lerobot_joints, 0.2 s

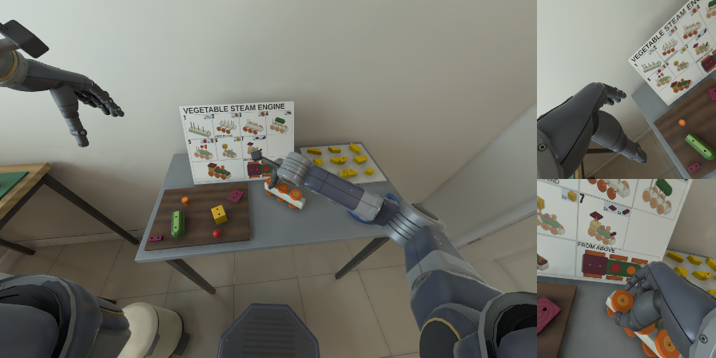R joints 22 61 -78 93 28 -78 84, 551 3 71, 7 31 -95, 98 -21 0, 27, tips 15 17 124, 15 74 125, 7 45 63, -10 42 57, -22 42 51. L joints 74 95 -43 91 84 -102 16, 451 386 358, 0 0 -100, -100 0 0, 96, tips 15 12 123, 21 -106 124, 4 -106 125, -13 -107 122, -28 -104 102. Torso joints 579. Base. Camera 112 4 578, 66 2 -75, 3 -100 0
{"right_j1.pos": 21.7, "right_j2.pos": 61.2, "right_j3.pos": -78.0, "right_j4.pos": 93.3, "right_j5.pos": 28.0, "right_j6.pos": -77.8, "right_j7.pos": 84.2, "right_grip.pos": 29, "right_thumb_x.pos": 14.9, "right_thumb_y.pos": 16.9, "right_thumb_z.pos": 124.4, "right_index_x.pos": 15.1, "right_index_y.pos": 74.1, "right_index_z.pos": 125.4, "right_middle_x.pos": 6.7, "right_middle_y.pos": 44.6, "right_middle_z.pos": 62.9, "right_ring_x.pos": -9.7, "right_ring_y.pos": 41.7, "right_ring_z.pos": 56.6, "right_little_x.pos": -21.8, "right_little_y.pos": 41.6, "right_little_z.pos": 50.9, "left_j1.pos": 73.5, "left_j2.pos": 94.9, "left_j3.pos": -43.0, "left_j4.pos": 91.3, "left_j5.pos": 84.3, "left_j6.pos": -101.6, "left_j7.pos": 16.3, "left_grip.pos": 100, "left_thumb_x.pos": 15.1, "left_thumb_y.pos": 12.0, "left_thumb_z.pos": 123.1, "left_index_x.pos": 21.1, "left_index_y.pos": -105.7, "left_index_z.pos": 124.2, "left_middle_x.pos": 4.0, "left_middle_y.pos": -106.2, "left_middle_z.pos": 125.3, "left_ring_x.pos": -12.5, "left_ring_y.pos": -106.9, "left_ring_z.pos": 121.5, "left_little_x.pos": -28.1, "left_little_y.pos": -104.4, "left_little_z.pos": 102.2, "t1.pos": 578.9, "forward.pos": 0.0, "left.pos": 0.0, "turn_left.pos": 0.0}

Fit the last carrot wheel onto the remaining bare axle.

{"right_j1.pos": 20.2, "right_j2.pos": 63.4, "right_j3.pos": -76.7, "right_j4.pos": 92.9, "right_j5.pos": 30.1, "right_j6.pos": -80.5, "right_j7.pos": 83.1, "right_grip.pos": 34, "right_thumb_x.pos": 14.9, "right_thumb_y.pos": 13.7, "right_thumb_z.pos": 124.4, "right_index_x.pos": 15.1, "right_index_y.pos": 78.6, "right_index_z.pos": 125.3, "right_middle_x.pos": 6.7, "right_middle_y.pos": 44.1, "right_middle_z.pos": 67.9, "right_ring_x.pos": -9.7, "right_ring_y.pos": 41.2, "right_ring_z.pos": 60.1, "right_little_x.pos": -21.8, "right_little_y.pos": 40.6, "right_little_z.pos": 53.9, "left_j1.pos": 73.5, "left_j2.pos": 94.9, "left_j3.pos": -43.0, "left_j4.pos": 91.3, "left_j5.pos": 84.3, "left_j6.pos": -101.6, "left_j7.pos": 16.3, "left_grip.pos": 100, "left_thumb_x.pos": 15.1, "left_thumb_y.pos": 12.0, "left_thumb_z.pos": 123.1, "left_index_x.pos": 21.1, "left_index_y.pos": -105.7, "left_index_z.pos": 124.2, "left_middle_x.pos": 4.0, "left_middle_y.pos": -106.2, "left_middle_z.pos": 125.3, "left_ring_x.pos": -12.5, "left_ring_y.pos": -106.9, "left_ring_z.pos": 121.5, "left_little_x.pos": -28.1, "left_little_y.pos": -104.4, "left_little_z.pos": 102.2, "t1.pos": 578.9, "forward.pos": 0.0, "left.pos": 0.0, "turn_left.pos": 0.0}
